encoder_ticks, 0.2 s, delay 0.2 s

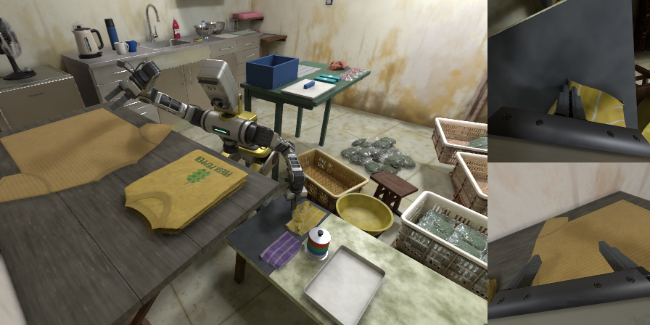R joints 130 33 -77 86 60 -106 -120, 515 -226 640, 81 -35 -46, -39 -92 1, 110. L joints -55 1 55 134 43 -94 10, 41 421 16, 0 0 -100, -71 70 0, 3. Torso joints 6. Base. Camera 1018 774 1003, -68 -47 -56, -56 83 -2
3531,2421,1166,3032,2732,838,688,110,1423,2061,2676,3574,2538,977,2165,3,6,0,0,2048

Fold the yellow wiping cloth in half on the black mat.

3531,2421,1167,3031,2732,838,687,110,1413,2070,2692,3582,2554,968,2159,5,5,0,0,2048
